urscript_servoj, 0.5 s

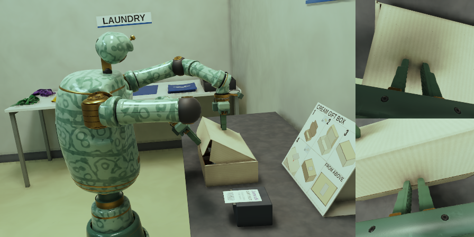R joints 97 16 -100 129 91 -121 156, 411 -28 141, 61 -1 -79, 0 -100 1, 13. L joints 111 17 -109 79 134 -94 87, 537 80 161, 0 -1 -100, 0 -100 1, 23. Torso joints 334. Base. Camera 347 -1405 638, -1 96 -27, 100 -1 -8
servoj([1.6989, 0.2733, -1.7511, 2.2547, 1.5920, -2.1195, 2.7156]) # right
rq_move(225) # right
servoj([1.9361, 0.3015, -1.8938, 1.3836, 2.3457, -1.6403, 1.5124]) # left
rq_move(201) # left
set_torso([0.334])
set_base([0.000, 0.000, 0.0000])

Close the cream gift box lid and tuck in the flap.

servoj([1.6797, 0.2821, -1.7498, 2.2347, 1.5583, -2.1072, 2.6932]) # right
servoj([1.9271, 0.3003, -1.8958, 1.3813, 2.3493, -1.6395, 1.5104]) # left
rq_move(200) # left
set_base([0.000, 0.000, 0.0001])
